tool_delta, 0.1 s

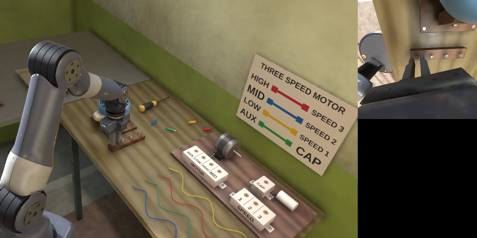R -128 821 918, 1 100 2, 58 -2 82, 16. Base. Camera 869, 9 60 80, 99 -14 0

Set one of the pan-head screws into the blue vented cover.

R500501504
